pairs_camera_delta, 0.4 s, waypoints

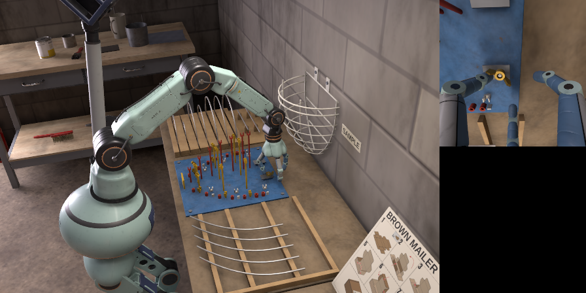R 222 102 1749, 11 87 49, 94 7 -32, 78, tips 0 -46 147, 41 24 147, -41 24 147. Base. Camera 1871, -7 -85 -53

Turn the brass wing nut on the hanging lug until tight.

position x=+26 y=-13 z=+11 rotation rx=+3.8 ry=+3.2 rz=-5.3 grip=+1 thumb thumb_x=+0 thumb_y=-2 thumb_z=+0 index index_x=+1 index_y=+0 index_z=+0 middle middle_x=-1 middle_y=+0 middle_z=+0 | base forward=+0 left=+0 turn_left=+0.0
